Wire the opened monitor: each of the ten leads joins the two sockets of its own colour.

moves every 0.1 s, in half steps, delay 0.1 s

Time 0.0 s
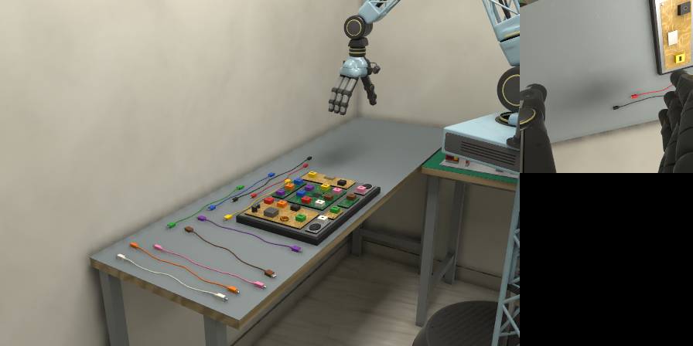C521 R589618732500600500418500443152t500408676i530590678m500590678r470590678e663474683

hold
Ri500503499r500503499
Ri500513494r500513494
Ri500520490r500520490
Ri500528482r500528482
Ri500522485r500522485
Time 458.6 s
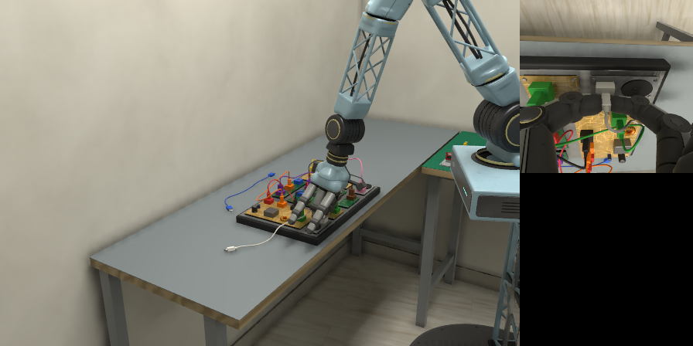C521 R545671606480598506443493418004t500484657i530626655m500512659r470626656e597495587

Rt500486503i500499501m500519501r500499501
R500498500t500484501m500516501
R502494499t500485501m500506500
R503484497t500489500
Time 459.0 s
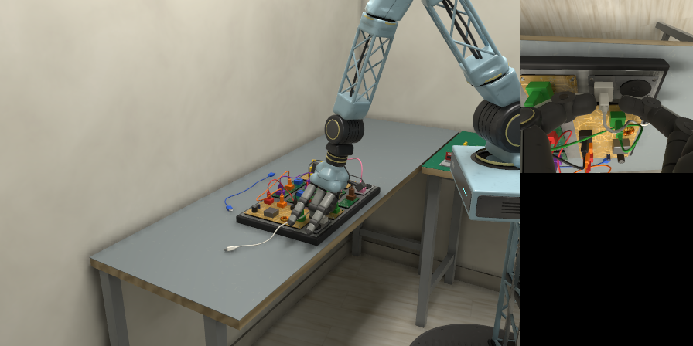C521 R545671606480598506443494418035t500471658i530625657m500529660r470625657e597495586

R507474496499500498500t500495500m500498500
R510464492499500496500t500503500m500498500
R510460492498500494500t500506500
R512456492497502492500t500507500e541484452
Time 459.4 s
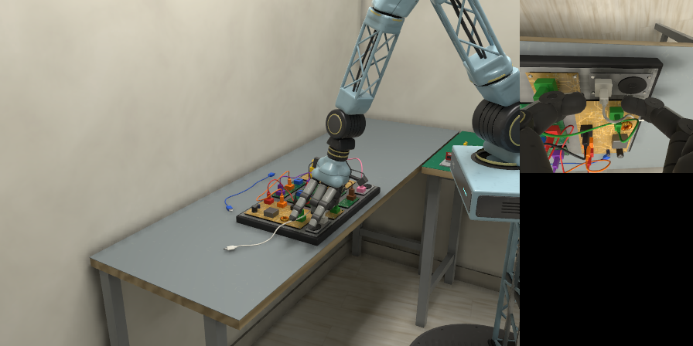C521 R546665605482598505443494418039t500465658i530625657m500528660r470625657e604492577

R514452491499502490500e543482460
R514452491498500488500
R510462492499500490500t500501500
R507476496500500494500
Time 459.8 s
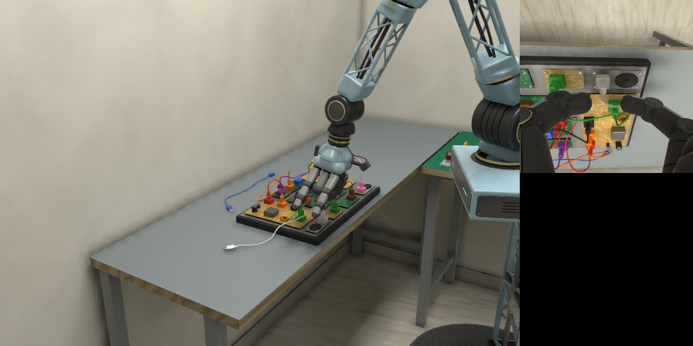C521 R549655603488599504442496419033t500471658i530625657m500527660r470625657e613488571

hold
hold
hold
R500500500
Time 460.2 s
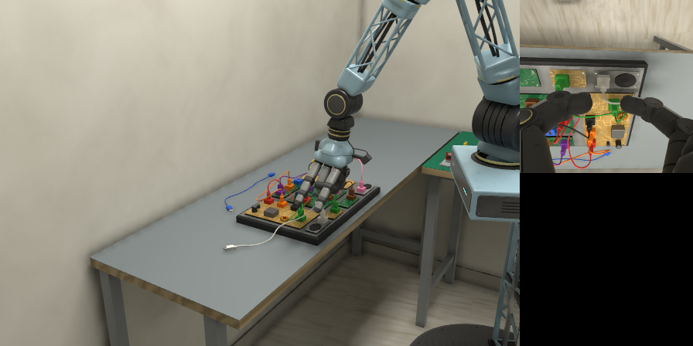C521 R550653603490599504442497419033t500471658i530625657m500527660r470625657e614488570

hold
hold
hold
R500486500t500503500m500497500
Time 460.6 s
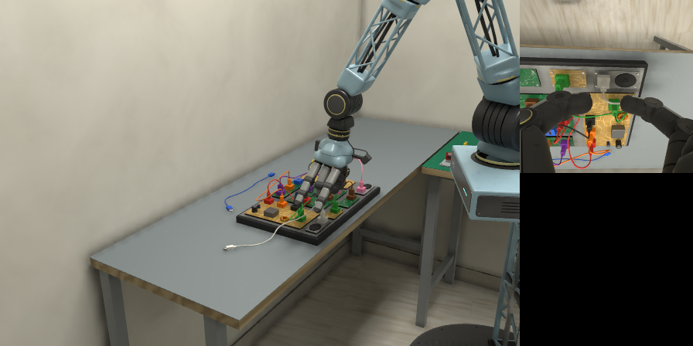C521 R550653602490599504442497419033t500471658i530625657m500527660r470625657e614488570

R498470501t500501499m500497499
R495448498498506501500t500509496i500495504m500485494r500497503
R486436496499514498500t500502500i500501500m500498500r500500499
R468438492499528498500t500502499i500500501m500496499r500499500e527496467
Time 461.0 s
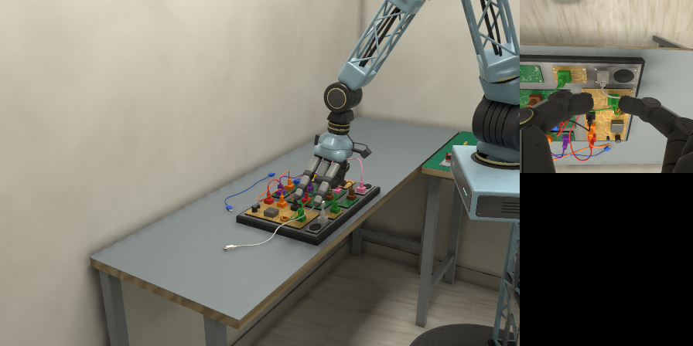C521 R549647602490599503441497420026t500473657i530624657m500522659r470624657e619485570

R447452487499544498500t500509497i500496503m500487495r500497502e496514446
R428480480499560496500t500500501i500501500m500503502r500502499e459536430
R418504477499570496500m500505503e432556420
R414524477497572497500i500505496e420560439
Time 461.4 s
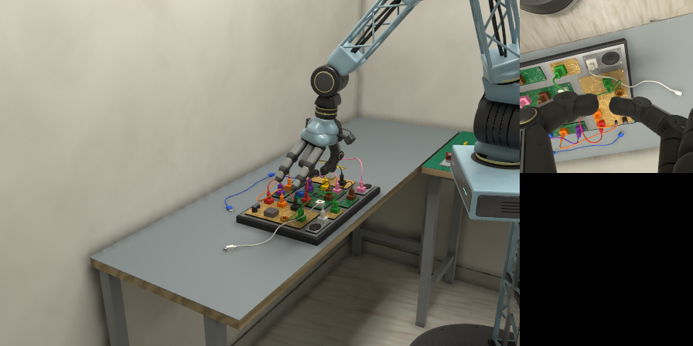C521 R537637599494600506415498447013t500479656i530620661m500515657r470624658e616491556

R416534478496572499500i500504496e417564450
R418544482496572499500i500502498e415572451
R419550479496570499500e417580448
R419556479496568501500e420584451
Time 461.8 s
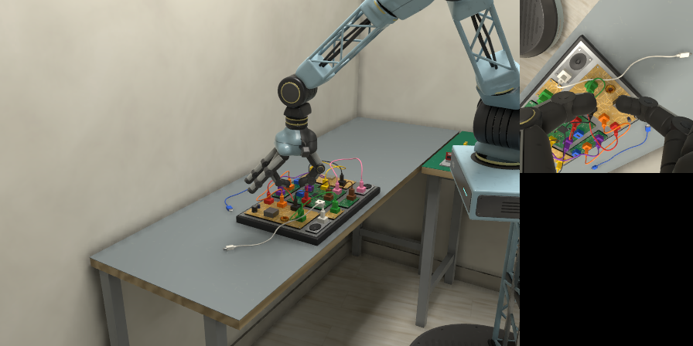C521 R520645594499600506400499498022t500476658i530624657m500522660r470624657e598506544

R419556481496570501500e424588458
R417560480496574501500e426594464
R409564476495578504500e430598469
R407566477496580506500e432602475
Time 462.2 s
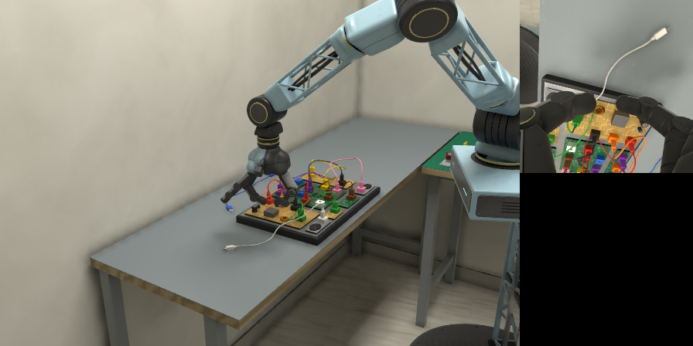C521 R504655590502600504410500543023t500476658i530625657m500522660r470624658e585522537

R410566478496578506500e437602482
R414564477495576504500e444596490
R428558482498564505500e453582497
R445552487498548505500e466564499
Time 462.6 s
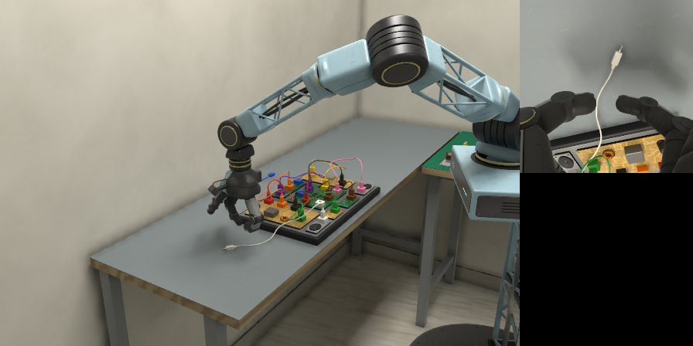C521 R483671584502600501453500588023t500476658i530625657m500522660r470624658e569548532

R468536492498528505500
R485522499499514503500
R494508502
hold
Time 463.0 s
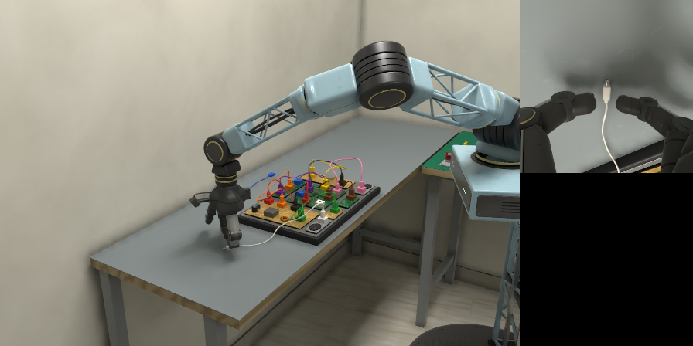C521 R477678582501600500471500596023t500476658i530625657m500522660r470624658e566555532

R500500500
hold
hold
R503506501
